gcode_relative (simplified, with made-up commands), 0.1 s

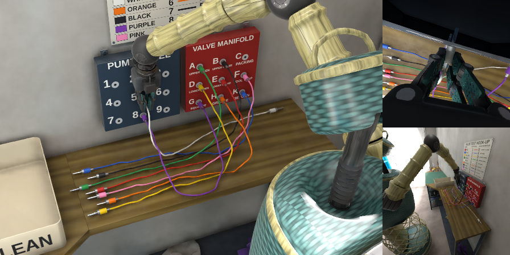R 838 36 1005, 21 -4 -98, -16 -99 0, 14. Base. Camera -370 601 2007, 65 -40 -64, -52 -86 1

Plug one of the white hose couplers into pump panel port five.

G91 G1 X0.0 Y0.0 Z0.0 A0.0 B0.0 C0.0 S54.5
